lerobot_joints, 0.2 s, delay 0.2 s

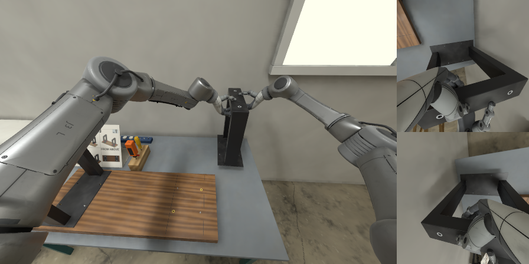R joints 64 57 -47 60 -74 53 -39, 865 -275 1119, 73 68 -1, -1 -1 -100, 32, tips 16 36 132, 25 84 136, 7 84 136, -11 85 132. L joints 107 21 -121 61 16 23 -77, 800 -225 1116, 35 -94 -1, 0 -1 100, 32, tips 16 -35 132, 25 -83 136, 6 -83 136, -11 -84 132. Torso joints 720. Base. Head -2 37. Camera 157 -16 1431, 79 -2 -62, -4 -100 -1
{"right_j1.pos": 64.1, "right_j2.pos": 56.9, "right_j3.pos": -47.0, "right_j4.pos": 60.1, "right_j5.pos": -73.8, "right_j6.pos": 52.8, "right_j7.pos": -39.1, "right_grip.pos": 31, "right_thumb_x.pos": 16.3, "right_thumb_y.pos": 36.2, "right_thumb_z.pos": 132.4, "right_index_x.pos": 25.2, "right_index_y.pos": 83.7, "right_index_z.pos": 135.9, "right_middle_x.pos": 7.5, "right_middle_y.pos": 84.4, "right_middle_z.pos": 136.1, "right_ring_x.pos": -11.3, "right_ring_y.pos": 85.3, "right_ring_z.pos": 131.5, "left_j1.pos": 106.8, "left_j2.pos": 20.9, "left_j3.pos": -120.9, "left_j4.pos": 61.3, "left_j5.pos": 15.6, "left_j6.pos": 22.9, "left_j7.pos": -77.4, "left_grip.pos": 30, "left_thumb_x.pos": 16.2, "left_thumb_y.pos": -35.1, "left_thumb_z.pos": 132.3, "left_index_x.pos": 25.2, "left_index_y.pos": -82.7, "left_index_z.pos": 135.7, "left_middle_x.pos": 6.4, "left_middle_y.pos": -83.1, "left_middle_z.pos": 136.1, "left_ring_x.pos": -10.9, "left_ring_y.pos": -83.7, "left_ring_z.pos": 131.6, "t1.pos": 720.3, "forward.pos": 0.0, "left.pos": 0.0, "turn_left.pos": 0.0, "pan.pos": -2.1, "tilt.pos": 37.4}

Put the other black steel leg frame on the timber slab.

{"right_j1.pos": 64.0, "right_j2.pos": 57.3, "right_j3.pos": -46.7, "right_j4.pos": 61.2, "right_j5.pos": -73.5, "right_j6.pos": 52.5, "right_j7.pos": -38.3, "right_grip.pos": 16, "right_thumb_x.pos": 19.7, "right_thumb_y.pos": 67.6, "right_thumb_z.pos": 116.9, "right_index_x.pos": 22.4, "right_index_y.pos": 54.3, "right_index_z.pos": 128.4, "right_middle_x.pos": 6.3, "right_middle_y.pos": 64.6, "right_middle_z.pos": 130.8, "right_ring_x.pos": -11.6, "right_ring_y.pos": 78.3, "right_ring_z.pos": 130.5, "left_j1.pos": 106.7, "left_j2.pos": 21.8, "left_j3.pos": -120.0, "left_j4.pos": 62.4, "left_j5.pos": 15.6, "left_j6.pos": 22.3, "left_j7.pos": -77.6, "left_grip.pos": 16, "left_thumb_x.pos": 19.1, "left_thumb_y.pos": -66.5, "left_thumb_z.pos": 117.6, "left_index_x.pos": 22.5, "left_index_y.pos": -53.2, "left_index_z.pos": 128.1, "left_middle_x.pos": 5.7, "left_middle_y.pos": -63.9, "left_middle_z.pos": 130.8, "left_ring_x.pos": -11.0, "left_ring_y.pos": -76.4, "left_ring_z.pos": 130.5, "t1.pos": 721.8, "forward.pos": -46.5, "left.pos": 70.9, "turn_left.pos": -0.5, "pan.pos": -2.0, "tilt.pos": 37.4}
